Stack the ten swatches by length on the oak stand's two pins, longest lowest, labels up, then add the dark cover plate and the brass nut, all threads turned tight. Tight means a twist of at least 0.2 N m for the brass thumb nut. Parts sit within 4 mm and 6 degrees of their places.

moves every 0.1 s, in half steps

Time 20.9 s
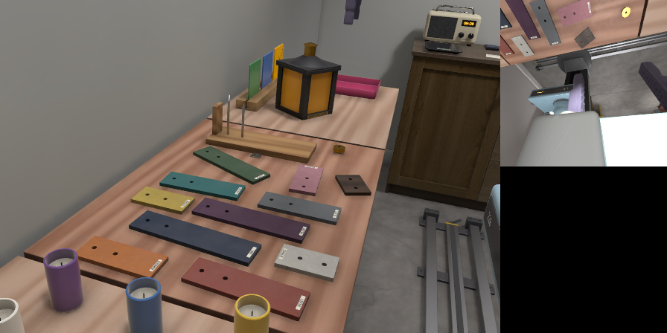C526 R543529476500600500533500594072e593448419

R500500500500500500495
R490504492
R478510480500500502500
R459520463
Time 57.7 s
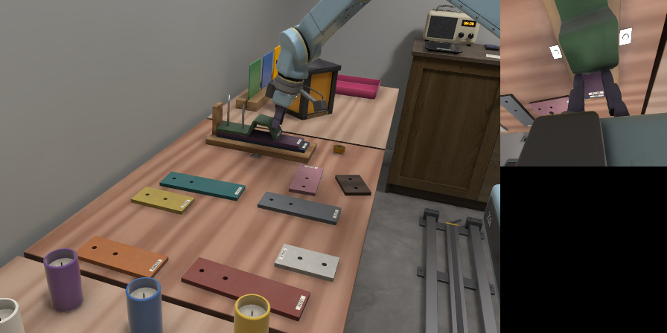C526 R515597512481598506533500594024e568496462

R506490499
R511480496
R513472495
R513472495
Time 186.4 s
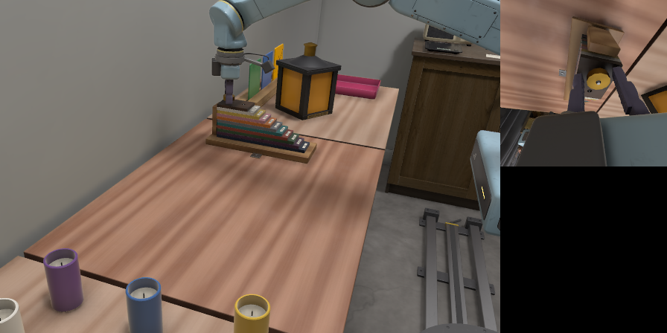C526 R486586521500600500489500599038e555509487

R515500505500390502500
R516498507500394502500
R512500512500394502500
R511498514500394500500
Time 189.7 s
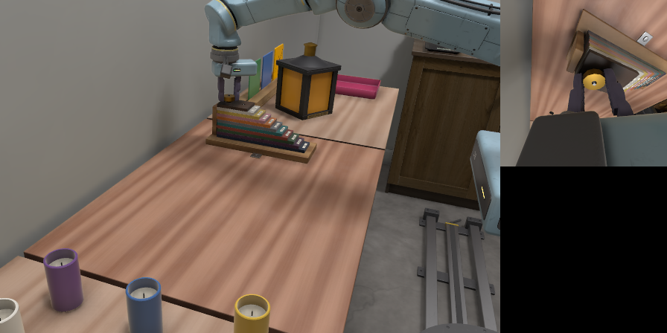C526 R482585525500600500598500522027e552517486

R500502510500606498500
R502502510500606498500
R504502509500606498500
R506502509500606498500
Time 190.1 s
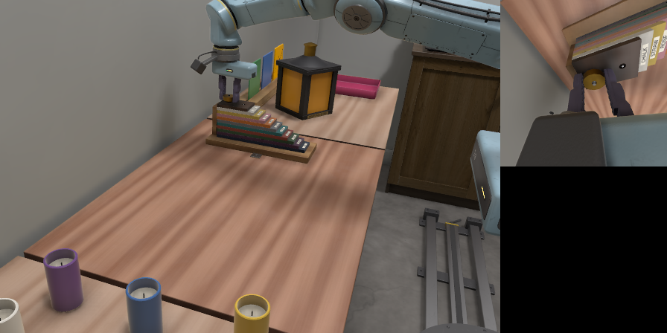C526 R483585528500600500584500445027e551520485

R508502509500608498500e496508489
R509502506500610498500e495506483
R511502504500602498500
R506502501500570500500
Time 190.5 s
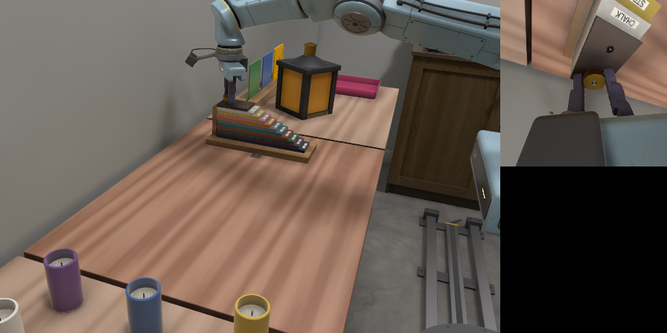C526 R485585529500600500523500403027e550521482

R502502500500536500500
R500502500500520500500
R500502500500518500500
R500502500500518500500
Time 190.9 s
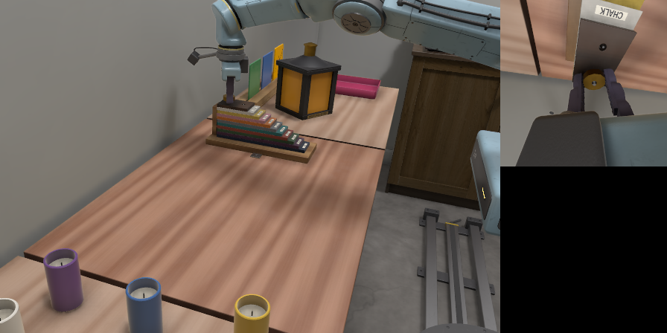C526 R486585529500600500506500400027e550520481

R500502500500518500500
R500502500500518500500
R500502500500516500500
R500502500500510500500
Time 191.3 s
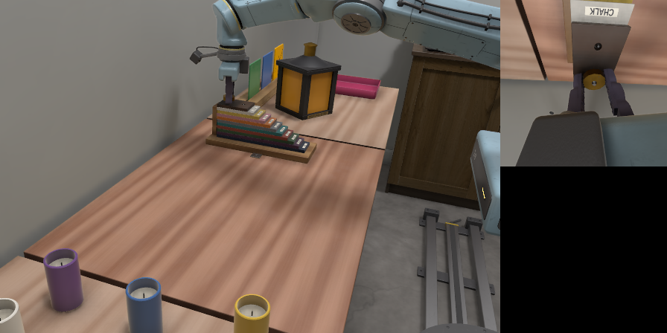C526 R486585529500600500493500400027e549520480

hold
hold
R498502500500500500511
hold
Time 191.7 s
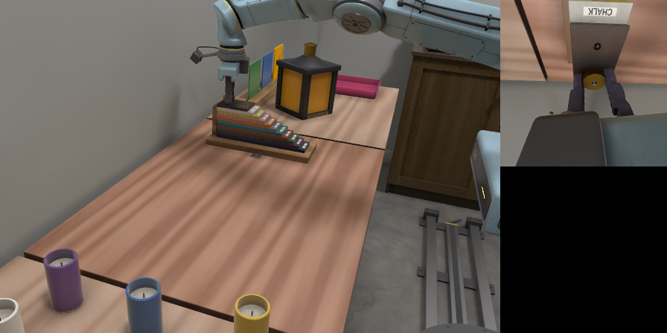C526 R486585529500600500492500400027e549520480

R498502502
hold
R502502502500498500500
R501500504500494500500
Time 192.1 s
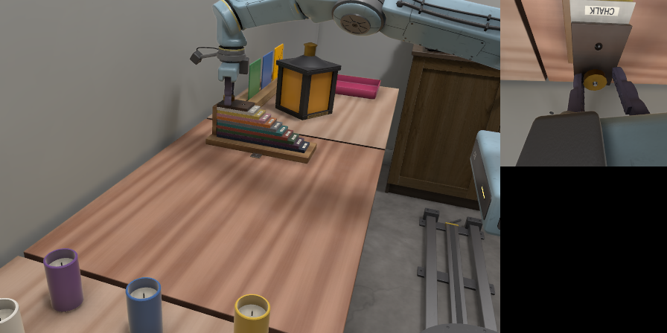C526 R486586529500600500493500400038e549520480

R499500506500486500500
R495500505500468500500
R492500501500446500500
R487500496498420500500
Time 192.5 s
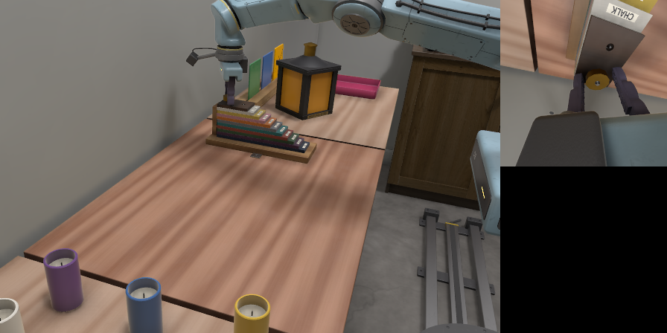C526 R485586530500600500517500401038e550521482

R485500495500398500500
R486500492500390502500
R488498488500392502500
R490498488500392500500
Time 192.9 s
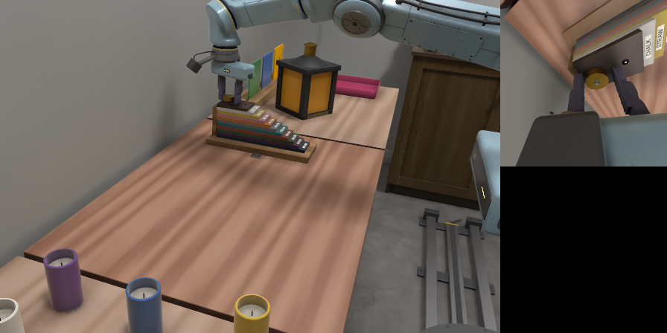C526 R482586528500600500587500451038e551522486

R491500485500394500500
R497500482500394500500
R501498482500392500500
R503500483500392500500
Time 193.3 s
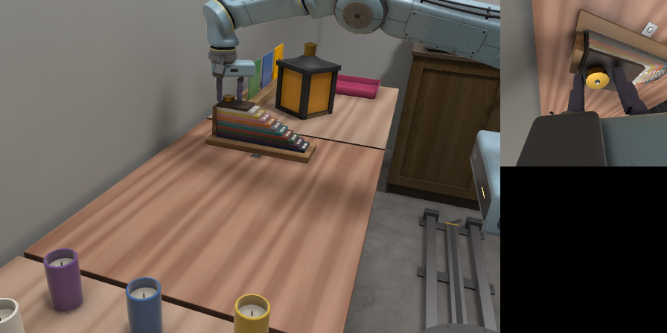C526 R481586525500600500598500520038e551520486

R505502485500394502500
R508500486500394502500
R512498488500392500500e507470495
R515500491500390500500
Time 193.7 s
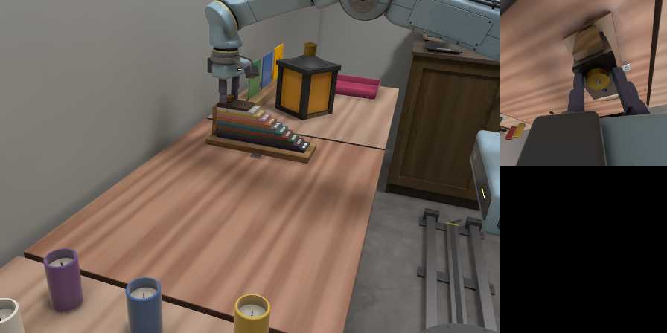C526 R483586522500600500545500589038e552514485

R517498493500388500500
R518498499500388502500
R516500501500390502500
R517500503500388500500
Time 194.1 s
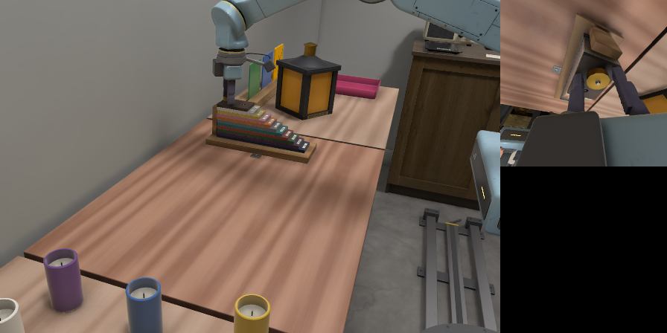C526 R487586521500600500463500593038e556507488

R516500507500392500500
R514500512500394502500
R511498514500394502500
R506498513500404500500
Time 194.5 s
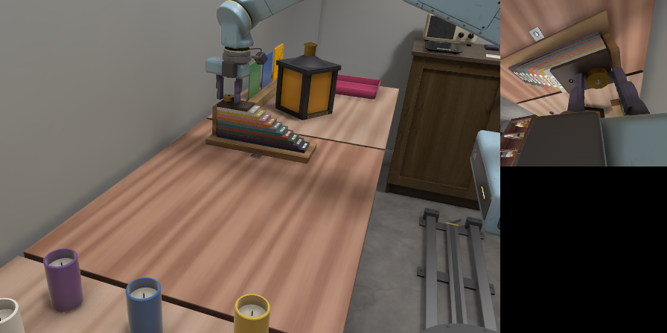C526 R490586523500600500411500546038e559504494

R500500512500422500500
R496502509498448500500
R497500505498476500500
R498500500
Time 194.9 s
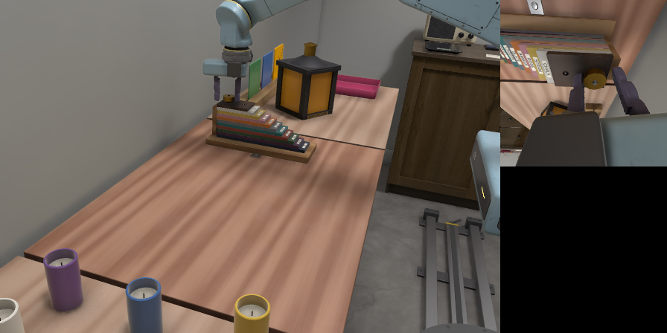C526 R489586525500600500400500507038e560506497

hold
hold
R500500500500502500483
hold
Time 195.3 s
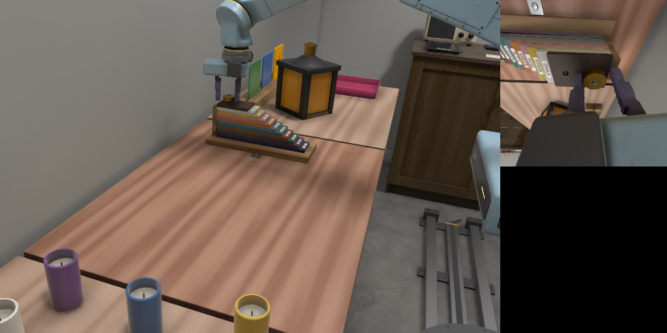C526 R489586525500600499400500507035e560506497

hold
R500500500
hold
hold
R500500498500510500490
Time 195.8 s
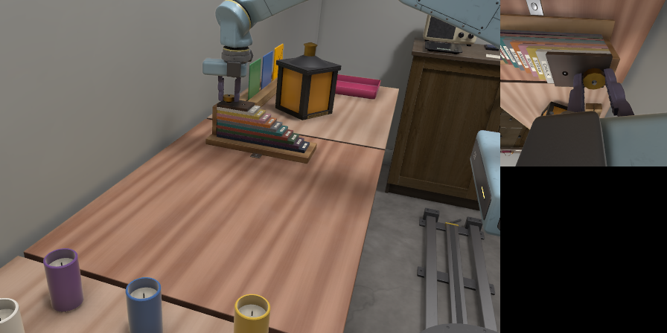C526 R489586525500600500400500508027e560506497

R499500496500532500500
R499502492500560500500
R496502491500584498500
R494502489500600498500
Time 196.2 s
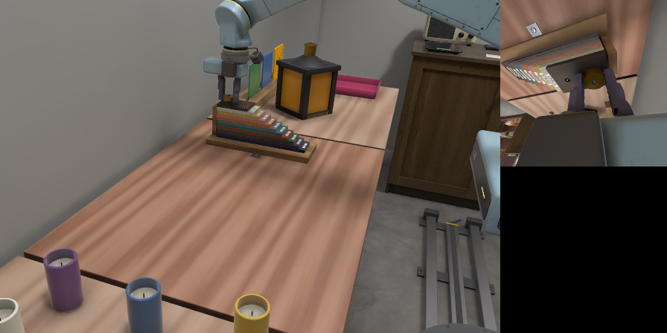C526 R489586524499600500412500547027e559506494

R492502489500608498500
R490502492500610498500
R489502494499612496500
R487502496499614496500
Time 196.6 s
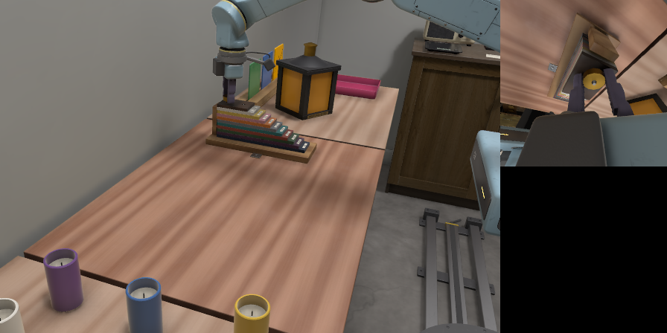C526 R487586522499600500465500594027e556508489

R488502500500612498500e480528477
R488502502500612498500
R489502504500612498500
R491502508498610498500
